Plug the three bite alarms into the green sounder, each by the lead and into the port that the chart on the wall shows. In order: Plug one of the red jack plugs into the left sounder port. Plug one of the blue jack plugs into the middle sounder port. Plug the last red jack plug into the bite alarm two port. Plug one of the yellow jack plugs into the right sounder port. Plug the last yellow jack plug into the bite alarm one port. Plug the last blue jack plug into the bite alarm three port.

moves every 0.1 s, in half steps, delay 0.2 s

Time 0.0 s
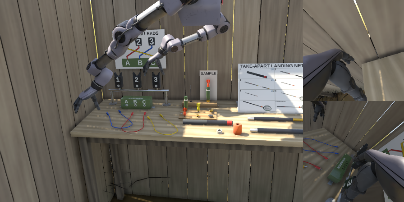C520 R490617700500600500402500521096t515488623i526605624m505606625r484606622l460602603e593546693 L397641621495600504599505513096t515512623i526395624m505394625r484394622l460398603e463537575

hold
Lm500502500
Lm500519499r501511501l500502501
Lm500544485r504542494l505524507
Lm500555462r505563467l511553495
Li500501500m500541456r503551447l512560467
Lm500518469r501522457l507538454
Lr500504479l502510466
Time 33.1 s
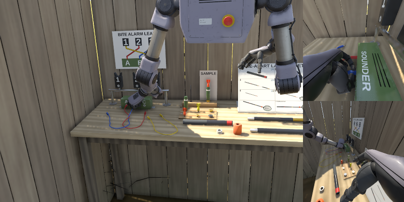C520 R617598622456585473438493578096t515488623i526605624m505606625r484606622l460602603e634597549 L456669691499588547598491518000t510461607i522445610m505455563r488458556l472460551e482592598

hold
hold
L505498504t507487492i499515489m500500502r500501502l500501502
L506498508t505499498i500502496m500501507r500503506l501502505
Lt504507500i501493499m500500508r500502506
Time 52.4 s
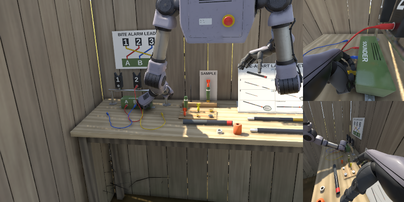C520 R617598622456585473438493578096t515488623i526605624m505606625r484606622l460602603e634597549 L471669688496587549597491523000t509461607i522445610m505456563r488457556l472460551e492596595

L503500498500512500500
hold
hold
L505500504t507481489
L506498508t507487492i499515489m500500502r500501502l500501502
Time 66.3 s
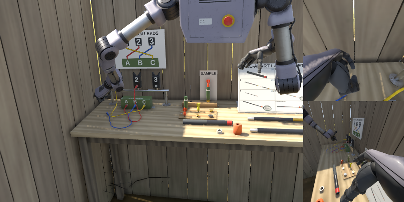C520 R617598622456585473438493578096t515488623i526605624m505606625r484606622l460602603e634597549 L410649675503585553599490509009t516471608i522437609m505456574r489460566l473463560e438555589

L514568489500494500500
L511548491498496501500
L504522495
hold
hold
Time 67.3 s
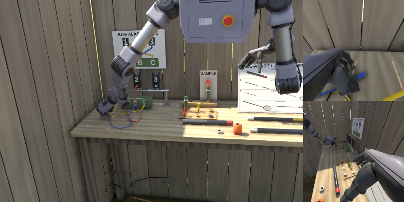C520 R617598622456585473438493578096t515488623i526605624m505606625r484606622l460602603e634597549 L412669672500585552598490515010t516471608i522436609m505456574r489460566l473463560e456577588

L499526508t500494500i500505500
L499522506
L501514504i500505500
Lt499499501i499504501
Li499504501
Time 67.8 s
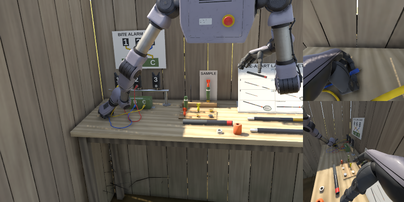C520 R617598622456585473438493578096t515488623i526605624m505606625r484606622l460602603e634597549 L412675676500585552598491515005t516467607i522440609m505456574r489460566l473463560e463582597

Lt499502501i500501500
Lt500498499i500502498m500500498r500500499l500500498
Lt500495498i499505497m500500497r500500497
Lt500493498i499506497m500500497l500500497
Lt500492498i499507497m500500497r500500497
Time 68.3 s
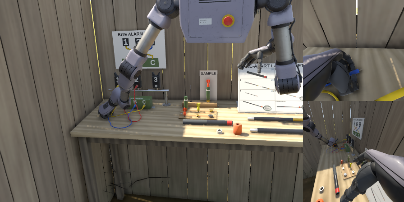C520 R616598622456585473438493578096t515488623i526605624m505606625r484606622l460602603e634597549 L412675677500586552598491515003t516467607i522443608m505456573r489460566l473463559e463583597

Lm500500497r500500497l500500498
L505508496m500500497r500500497l500500498
L505506496i500507497m500500497r500500497l500500498
L503488498m500500497r500500497l500500498
L503466500m500500497l500499498
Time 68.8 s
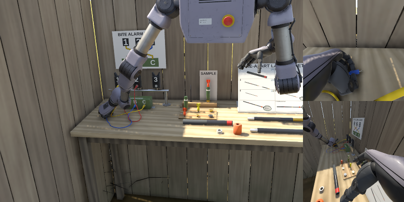C520 R616598622456585473438493578096t515488623i526605624m505606625r484606622l460602603e634597549 L412675677500586552598491515000t516465606i522444608m505456568r489460561l473463555e463583597

L499436506500502500500m500500497r500499497l500499498
L496418508t502493498i499508497m500500497l500499498
L500410507497504500500t502492497i499508496m500499498
L505410509i499509496r500499499l500499499
L518412514497504500500t502491497l500499499
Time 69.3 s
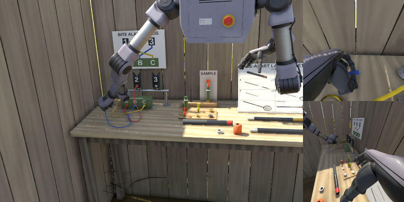C520 R617598622456585473438493578096t515488623i526605624m505606625r484606622l460602603e634597549 L412660677500586552598491515000t515465607i522445609m505456563r488459557l473462552e453574591

L536418520497504500500
L562436525497504500500
L586454530497504500500
L602468525497504500500
L607480518497504500500
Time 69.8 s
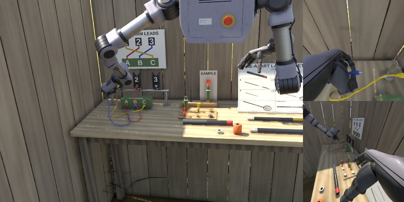C520 R617598622456585473438493578096t515488623i526605624m505606625r484606622l460602603e634597549 L422640682502587550599492512000t514465608i522445610m505455563r488458556l472461551e437554592

L606492507497504500500
L607498501
L612502497499504498500
L609504497497504500500
L609504497497504500500
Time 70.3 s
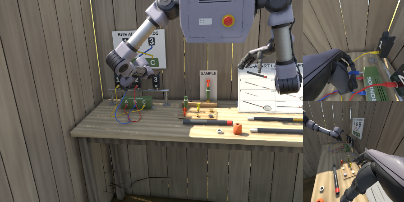C520 R617598622456586473438493578096t515488623i526605624m505606625r484606622l460602603e634597549 L451636685503588548599491509000t514465608i522445610m505455563r488458556l472461551e450571589

L604506498
L585508502500502500500t503492496i499507495r500499500l500499500
L567510509498504501500i499508495
L552514518t503492497
L544516524t503495498i500505497
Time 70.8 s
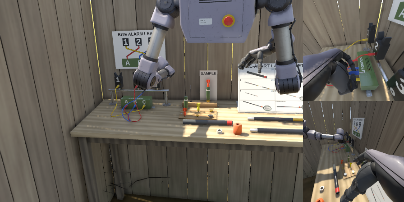C520 R617598622456586473438493578096t515488623i526605624m505606625r484606622l460602603e634597549 L479637685505589546599492506000t514465608i522445610m505455563r488457556l472460551e480592585

L538516526t503496499i500504498
L531516524500502500500m500500501
L517510515t502496498r500501501
L506504505l500501501
hold
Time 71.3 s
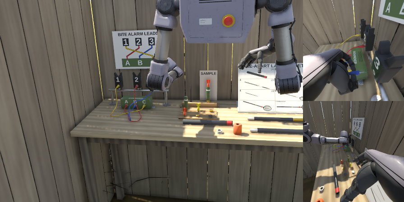C520 R617598622456586473438493578096t515488623i526605624m505606625r484606622l460602603e634597549 L489641691505589545600492504001t515466608i522445610m505455563r488457556l472460551e496597590

hold
hold
L501500512502502499500
L503498523504506499500
L505498526504506499500
L504500522
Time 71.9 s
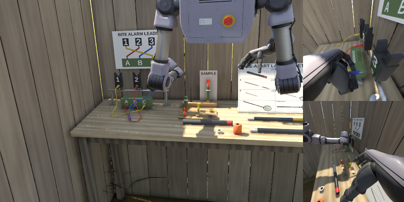C520 R617598622456585473438493578096t515488623i526605624m505606625r484606622l460602603e634597549 L490642691505589545600492504001t515466608i522445610m505455564r488458557l472461552e497597591

L503500518502502499500
L504500515
L502500509
hold
hold
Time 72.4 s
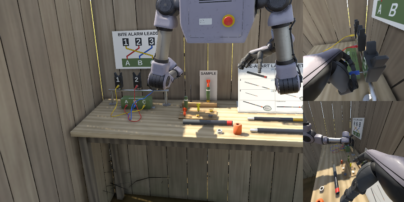C520 R617598622456585473438493578096t515488623i526605624m505606625r484606622l460602603e634597549 L491641698508588547600491500001t515466608i522445610m505455564r488458557l472461552e497597595

hold
L501500502500498500500t502495498i500505497m500501501
L504498505500494500500t502491497i499508495
L507498510500490500500t502490496i499509494m500500499
L508498514500490500500t503488495i499511493r500499499l500499499
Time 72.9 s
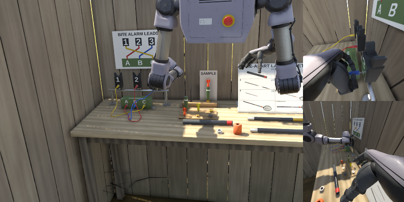C520 R617598622456585473438493578096t515488623i526605624m505606625r484606622l460602603e634597549 L491641698507588547600491501000t515466608i522445610m505456564r488458557l472461552e498597595

L507496519500488500500t504486493i499513491
L510496523502488499500t505485492i499515490
L513494523502488499500t505483491i499517488
L512494526503488500500t506482490i498519486
L514492527503488500500t507482489i499520485
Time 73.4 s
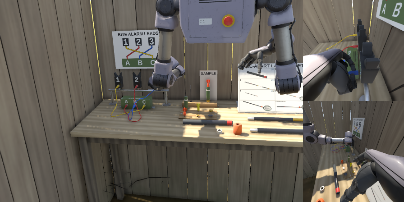C520 R617598622456585473438493578096t515488623i526605624m505606625r484606622l460602603e634597549 L492641700503588548599491511000t513464607i522445610m505455563r488457556l472460551e502597600

L514492527502488499500t507482490
L512492529502490499500
L508492527502492499500
L506492524503494500500
L504494522
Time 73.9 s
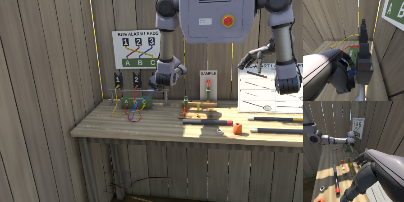C520 R616598622456585473438493578096t515488623i526605624m505606625r484606622l460602603e634597549 L492641702496588547597491523000t509461606i522444610m505455563r488457556l472460551e506597605

L504494515502506499500
L502496506502514499500
L502498499500516500500
L501498494500516500500
L501498494500510500500
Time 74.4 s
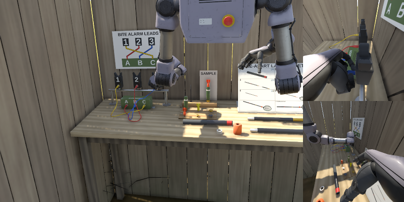C520 R617598622456585473438493578096t515488623i526605624m505606625r484606622l460602603e634597549 L492641702498588548598491520000t509461606i522445609m505455563r488457556l472460551e505597605

Lt508482489i498521485
L503500498500502500500
hold
hold
L504498502
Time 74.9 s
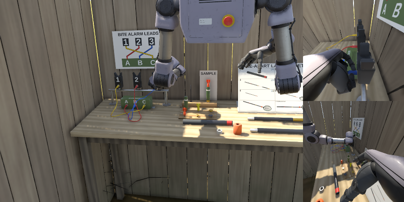C520 R617598622456585473438493578096t515488623i526605624m505606625r484606622l460602603e634597549 L492641702501588548599491514000t510461607i522444610m505455563r488457556l472460551e503597602

L505498506t507487493i499515490m500500502r500501502l500501502
L504498505t505499499i500503496m500501507r500501505l500501504
L504496502t503508502i501494499m500500508r500503509l501503506
L502488496t503509502i501492500m500500506l501502506
L499482488500502500500t504509502i501493500m500500505r500501505
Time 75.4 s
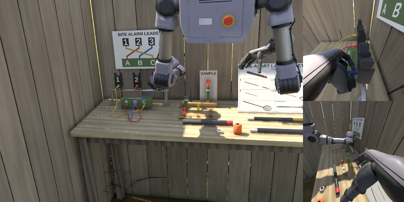C520 R617598622456585473438493578096t515488623i526605624m505606625r484606622l460602603e634597549 L492641702501588548599491514000t512463607i522443610m505456567r488458559l473461554e503597602

L494484482503510500500t502504500i500496500
L492486483506520501500t501501499i500499500l500500501
L492488483504524499500t500499499i500501500
L493490485506522498500
L495494491504514499500
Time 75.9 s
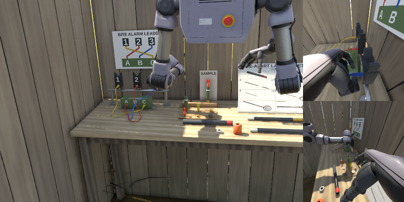C520 R617598622456585473438493578096t515488623i526605624m505606625r484606622l460602603e634597549 L492637699506586550600491504010t516471608i522436609m505456574r489460566l473463559e499597597

L498500497
hold
hold
hold
hold
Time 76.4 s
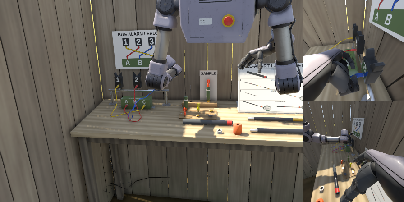C520 R617598622456585473438493578096t515488623i526605624m505606625r484606622l460602603e634597549 L491636697511585551599490495009t516470608i522437609m505456574r489460566l473463559e494596591

L496494485t500504500i501496500
L493488468t500508501i501492500
L488482449t500510501i501490500
L488476439t500509500i501491500
L486472433
L486476435
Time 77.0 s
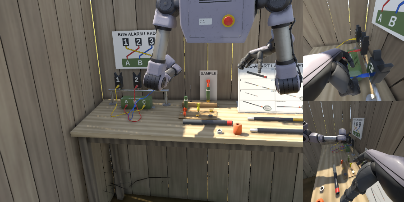C520 R617598622456585473438493578096t515488623i526605624m505606625r484606622l460602603e634597549 L489634691511585551599490495020t516477609i523429609m505456574r489460566l473463559e491595585

L488482451
L493486468t500501500
L497492482
hold
hold
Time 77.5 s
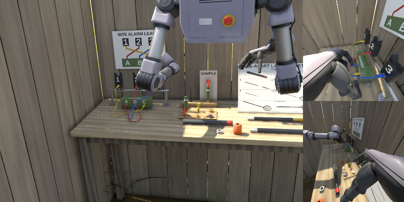C520 R617598622456585473438493578096t515488623i526605624m505606625r484606622l460602603e634597549 L486628676511585551599490495028t516483608i524424609m505456574r489460566l473463559e484591572

hold
hold
hold
hold
hold
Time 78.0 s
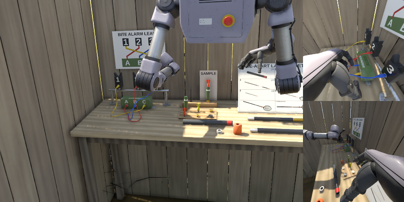C520 R617598622456585473438493578096t515488623i526605624m505606625r484606622l460602603e634597549 L486627675511585551599490495028t516483608i524424609m505456574r489460566l473463559e483590571

hold
hold
hold
hold
hold
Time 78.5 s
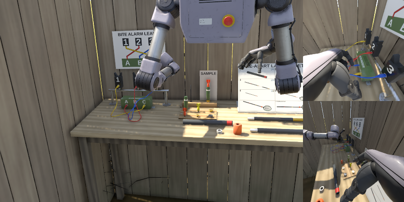C520 R617598622456585473438493578096t515488623i526605624m505606625r484606622l460602603e634597549 L486627675511585551599490495028t516483608i524424609m505456574r489460566l473463559e483590571

done
